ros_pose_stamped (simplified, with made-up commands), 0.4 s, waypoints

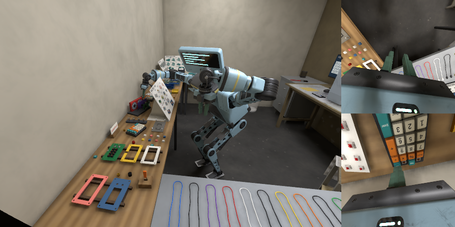R 562 -571 50, 21 -14 -97, 53 85 -1, 0. L 433 383 252, -1 0 -100, -34 94 0, 26. Base. Camera 891 1027 645, -33 -82 -46, -92 38 -1
right_pose: {position: {x: 0.5624, y: -0.5714, z: 0.0504}, orientation: {x: 0.272, y: 0.953, z: -0.040, w: 0.124}}
right_gripper: {position: 0.0000}
left_pose: {position: {x: 0.4332, y: 0.3831, z: 0.2517}, orientation: {x: 0.175, y: -0.985, z: -0.001, w: 0.007}}
left_gripper: {position: 0.0257}
base: {forward: 0.0000, left: 0.0000, turn_left: 0.000}

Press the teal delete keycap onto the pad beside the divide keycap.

right_pose: {position: {x: 0.5624, y: -0.5714, z: 0.0525}, orientation: {x: 0.273, y: 0.953, z: -0.041, w: 0.122}}
left_pose: {position: {x: 0.4334, y: 0.3829, z: 0.2516}, orientation: {x: 0.175, y: -0.985, z: -0.001, w: 0.007}}
base: {forward: 0.0000, left: 0.0002, turn_left: 0.000}
